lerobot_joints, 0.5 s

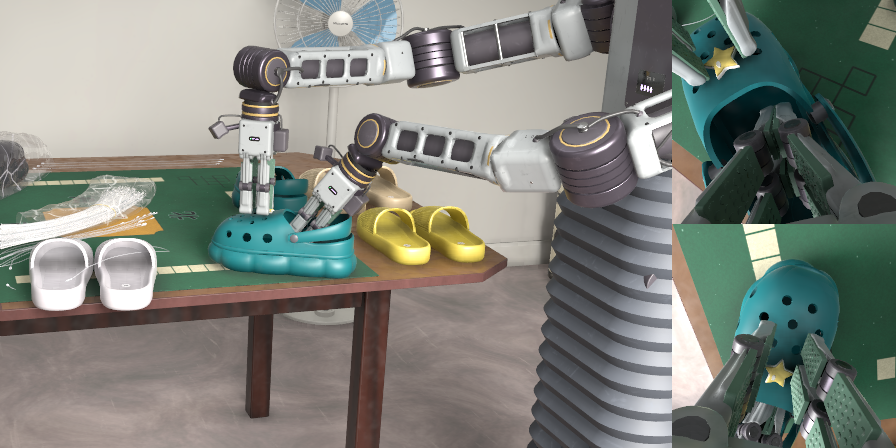R joints 63 46 -63 74 -109 91 52, 663 -356 115, 1 2 -100, -47 -88 -2, 26. L joints 60 -13 -83 58 -141 53 33, 588 -322 66, 43 -43 -80, -71 -70 0, 0. Torso joints 284. Camera 1184 1324 585, -36 -89 -28, -93 36 6
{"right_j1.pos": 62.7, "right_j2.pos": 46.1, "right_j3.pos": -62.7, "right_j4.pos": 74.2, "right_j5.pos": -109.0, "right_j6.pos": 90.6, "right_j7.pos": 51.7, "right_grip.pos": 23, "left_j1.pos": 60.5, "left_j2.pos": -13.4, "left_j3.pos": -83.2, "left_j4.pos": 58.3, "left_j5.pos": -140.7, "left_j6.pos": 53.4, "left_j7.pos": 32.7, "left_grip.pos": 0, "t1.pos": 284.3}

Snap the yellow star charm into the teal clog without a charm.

{"right_j1.pos": 61.9, "right_j2.pos": 45.7, "right_j3.pos": -63.3, "right_j4.pos": 73.3, "right_j5.pos": -109.5, "right_j6.pos": 89.6, "right_j7.pos": 51.3, "right_grip.pos": 0, "left_j1.pos": 59.8, "left_j2.pos": -14.0, "left_j3.pos": -83.7, "left_j4.pos": 56.2, "left_j5.pos": -140.3, "left_j6.pos": 52.6, "left_j7.pos": 31.9, "left_grip.pos": 0, "t1.pos": 283.3}
